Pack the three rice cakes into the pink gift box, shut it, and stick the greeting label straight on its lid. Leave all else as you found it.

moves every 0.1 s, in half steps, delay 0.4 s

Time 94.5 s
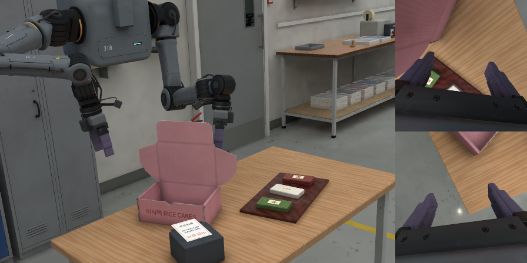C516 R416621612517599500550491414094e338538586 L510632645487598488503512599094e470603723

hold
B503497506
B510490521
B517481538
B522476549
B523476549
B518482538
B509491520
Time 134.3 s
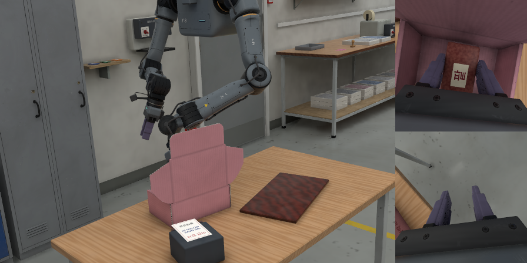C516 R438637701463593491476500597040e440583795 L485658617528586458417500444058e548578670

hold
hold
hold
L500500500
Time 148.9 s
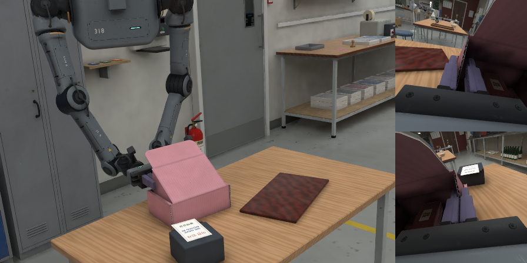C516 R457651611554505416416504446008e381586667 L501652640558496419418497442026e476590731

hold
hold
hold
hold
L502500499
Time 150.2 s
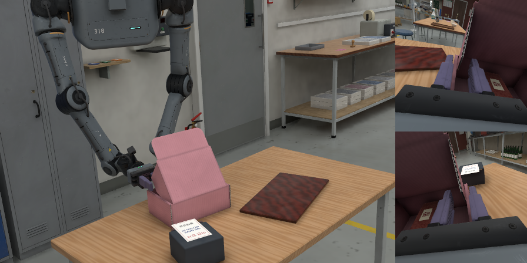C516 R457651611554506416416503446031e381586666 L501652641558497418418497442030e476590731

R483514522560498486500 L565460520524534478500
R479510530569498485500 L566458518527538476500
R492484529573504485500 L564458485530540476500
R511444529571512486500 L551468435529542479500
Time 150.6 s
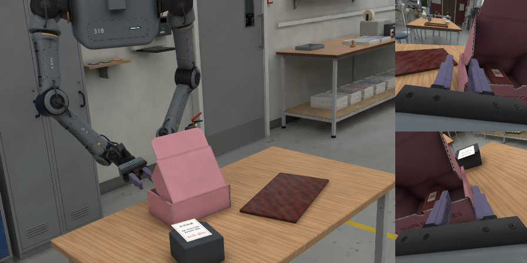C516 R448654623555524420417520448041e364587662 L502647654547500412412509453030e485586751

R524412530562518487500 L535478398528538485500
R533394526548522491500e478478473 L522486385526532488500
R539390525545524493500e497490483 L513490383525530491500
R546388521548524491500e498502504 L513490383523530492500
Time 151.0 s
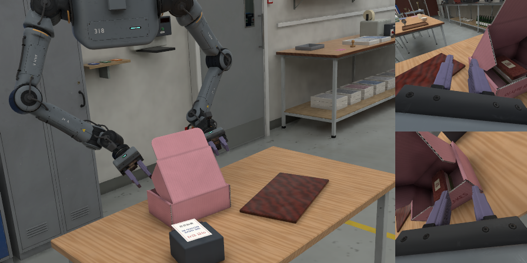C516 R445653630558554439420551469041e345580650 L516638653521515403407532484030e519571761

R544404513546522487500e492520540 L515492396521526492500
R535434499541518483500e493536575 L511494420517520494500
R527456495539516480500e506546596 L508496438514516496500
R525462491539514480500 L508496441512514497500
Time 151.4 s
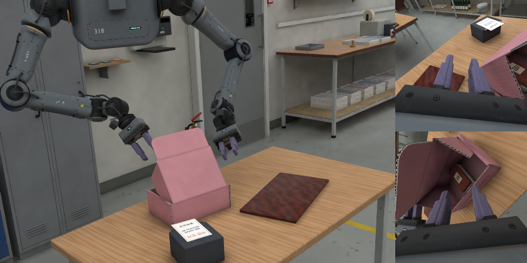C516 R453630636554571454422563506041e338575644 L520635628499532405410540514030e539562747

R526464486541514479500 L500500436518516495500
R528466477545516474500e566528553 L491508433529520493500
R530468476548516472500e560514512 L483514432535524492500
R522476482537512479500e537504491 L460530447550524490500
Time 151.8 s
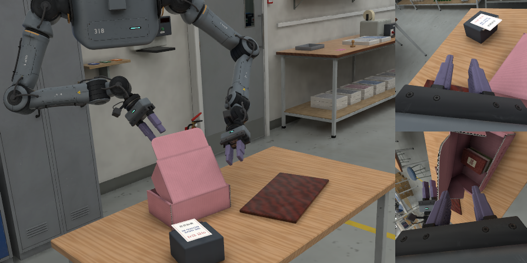C516 R460615635558575470434566536041e338581658 L522634610487543411415542532030e545560734

L429552478570524487500
R500498500503500498500 L414562502578524484500
L415558511573522485500
L428546513564518485500e413480347
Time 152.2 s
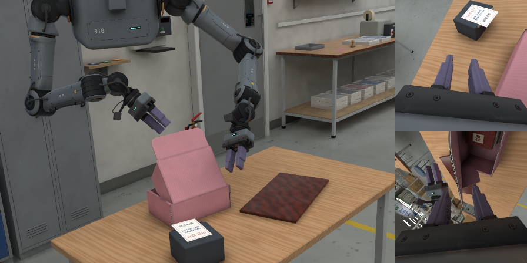C516 R466608631570570486453560565041e350588670 L520637596477563426424536554030e546559718

L457526511540512492500e440478401
hold
hold
hold
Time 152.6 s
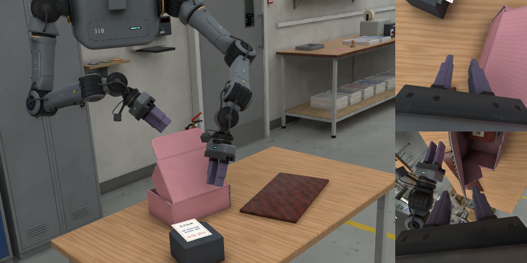C516 R467607631571569488454558567041e352588669 L502649595477593473438508578030e536559687

hold
hold
L500500500
L499500498
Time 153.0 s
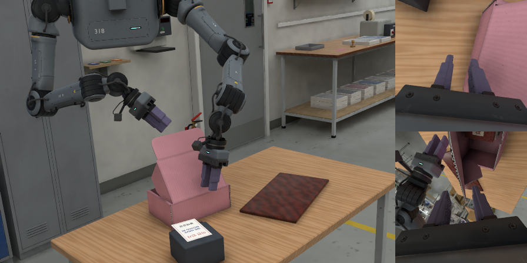C516 R467607631571569489454558567041e352588669 L499651597479597484440500580030e529556674

hold
hold
R504504500501500502500 L498504501
R526526496504500502500 L498524504
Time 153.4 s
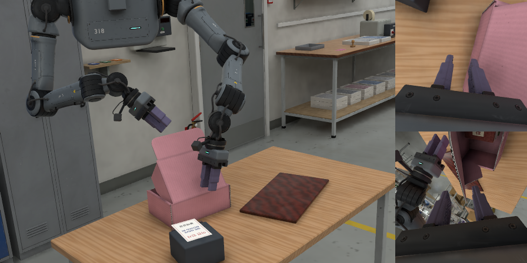C516 R467607631571569489454558567041e352588669 L499651596479596484440500580030e529556674

R547548492507500503500 L497544507502498499500
R548548493 L496550509
R536536494501502502500 L494546509
R518520498 L492534510
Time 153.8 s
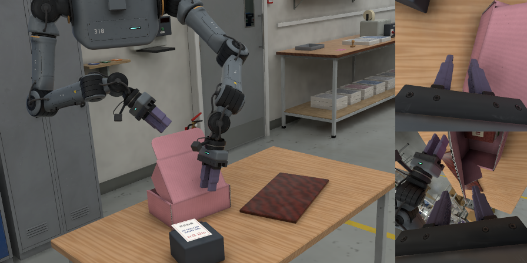C516 R468608631571570489454558567041e353588669 L499652596479596484440500580030e528556674

R503504501500500500460 L492520510
R500500500 L497508507
hold
R501502502
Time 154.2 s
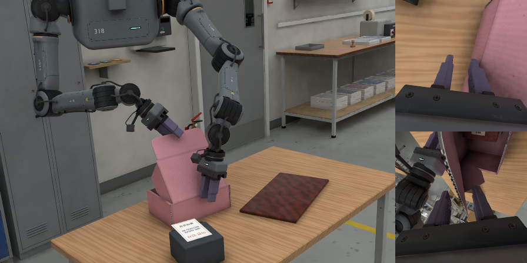C516 R477618629570571491453555569041e359588667 L498662598479597485440499580030e524559673

hold
hold
hold
hold
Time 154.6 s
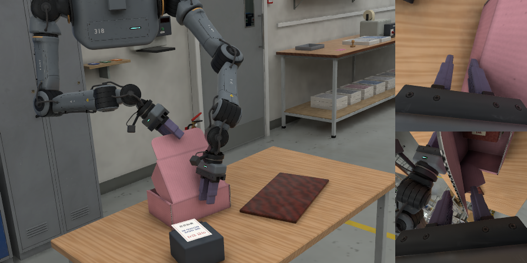C516 R477618629570571491453555569028e360588667 L497663599479597485440500580030e523560674

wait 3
R499500503
hold
hold
R496508509483500487500
R494516516466498476500
R488520519459500472500 L497502502
R491518513457500470500
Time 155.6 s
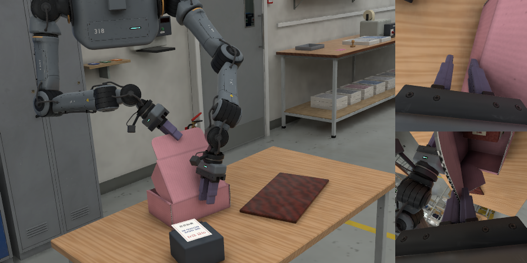C516 R477618629570571491453555569006e360588667 L497664599479597485440500580030e523560674

R493520511457500470500
R494524509457502470500
R496526505457502470500
R497526502457500470500
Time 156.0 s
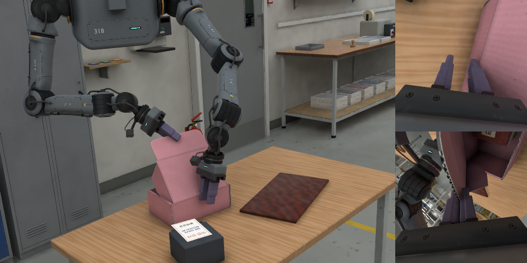C516 R476620632579558478461573556006e348588673 L497664599480597485440500580030e523560674

R498526501457500470500
R501526497459502472500
R501526497459502472500
R502524496459500472500
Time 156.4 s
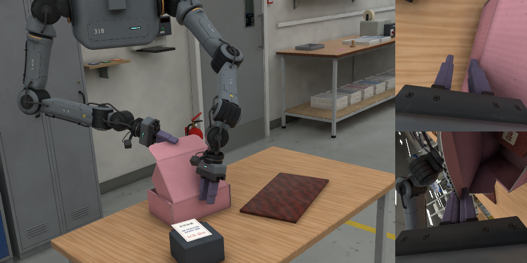C516 R474624634588530464480594529006e341588680 L497664599480597485440500580030e523560674

R503524493459500472500
R504524491460500474500
R505520490463500476500
R504518491468500480500
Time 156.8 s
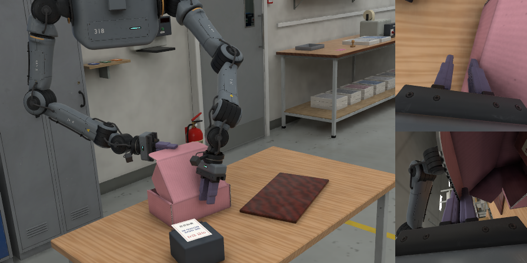C516 R474630635591498459502600498006e347589682 L497664599480597485440500580030e523560673

R503514493473500484526
R502508496485500491500
hold
hold
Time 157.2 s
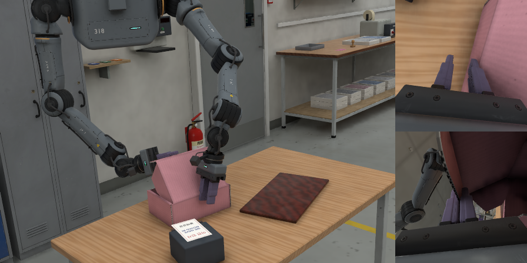C516 R474634634588468465521592469006e366590679 L497664599480597485440500580030e523560674

hold
hold
R502506499504500502500
R504526495519500512500
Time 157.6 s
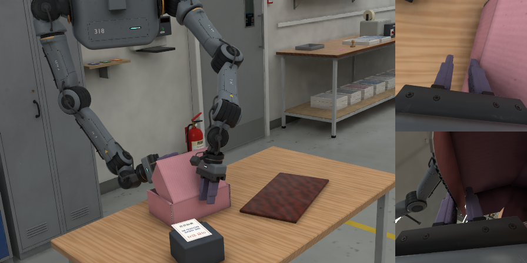C516 R475636633585457470529586457028e380588676 L497664599480597485440500580030e523560674

R508542490533500522500
R505536490539500528500
R501524494541500528523e414510526
R494510506545502530500e406504535
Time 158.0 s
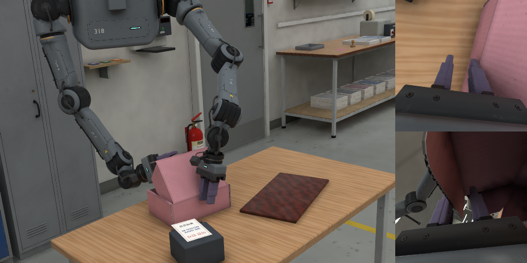C516 R475637633585458469528586458033e380588676 L497664599480597485440500580030e523560674

R489498516547500534500e405498534
R485490521550500534500e414494528
R485486521552500533500
R485484521553500535500
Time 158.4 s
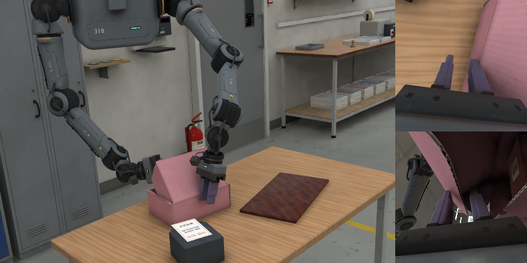C516 R476643632591483461511598484033e366590679 L497664599480597485440500580030e523560674

R485482521551500536500
R487476520550500534500
R488470519550500534500
R493456511545500533500
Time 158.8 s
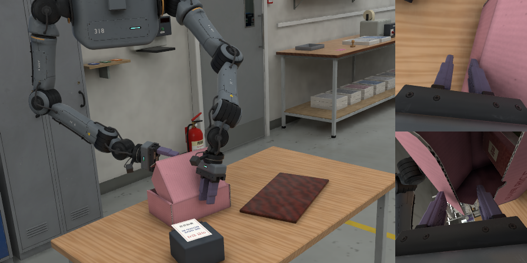C516 R473642636590521462486597521056e348589686 L497664599479597485440500580030e523560674

R499442503535502530500
R507430489523506526500
R516426476515506519500e572510483
R530438457506502510500e584506480
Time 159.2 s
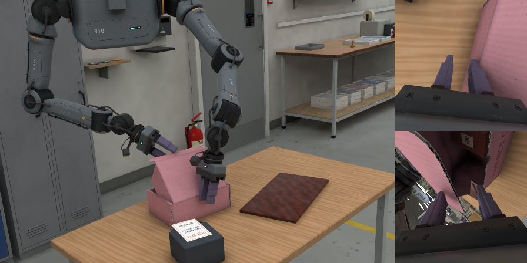C516 R470636641580556477463575555056e343588684 L497664599479597485440500580030e523560674

R540456447503500505500
R529476463
R510492489
hold
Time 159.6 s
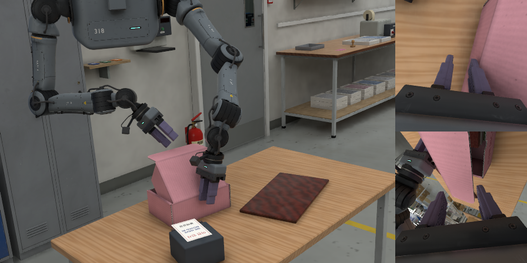C516 R471621638567573487453555570056e353590679 L497664599480597485440500580030e523560674

hold
R499518503
R499538506
R498544504499500498500
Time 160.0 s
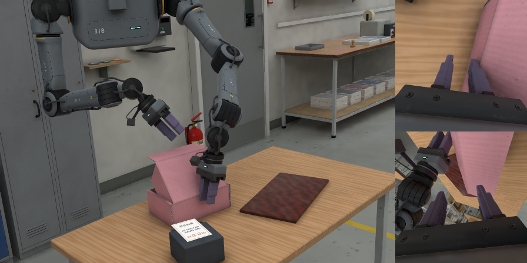C516 R476615631565575488452553570056e365590675 L497664599479597485440500580030e523560674

R500542500
R503542493
R510538486
R513536480
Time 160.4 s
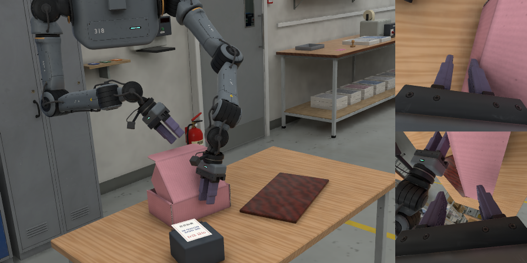C516 R476619632565575488452553570056e363590675 L497664599479597485440500580030e523560674

R515534479
R508536486
R502540496
R498544504
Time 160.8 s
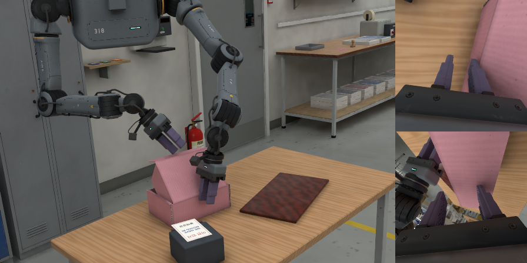C516 R477629630565575488452553570056e361589673 L497664599479597485440500580030e523560674

R494544506
R494546509
R494544509
R492544510
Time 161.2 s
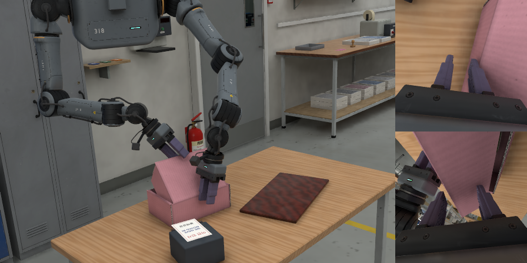C516 R479637628566575488452553570056e362589671 L497664599479597485440500580030e523560674

R490542511501500502528
R493528507
hold
hold
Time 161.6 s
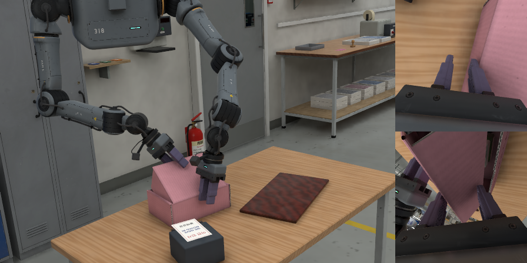C516 R478646630566574488453553570057e361589672 L497664599479597485440500580030e523560674

hold
hold
hold
hold
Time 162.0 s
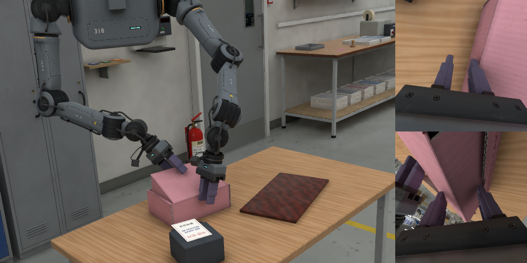C516 R476651631566574488452553570057e360589673 L497664599479597485440500580030e523560674

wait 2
R496516509
R492534517497498499500
R490544518
R491546513 L500496500
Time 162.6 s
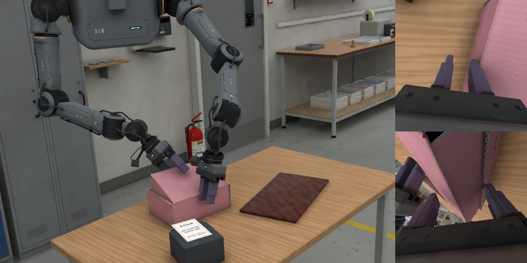C516 R476651631565575488452553570085e361589672 L497664599479597485440500580030e523560674

R494542509 L503474501
R496532505e511502507 L503448501
R499518503 L504436500
R499502503 L503436498500498500500
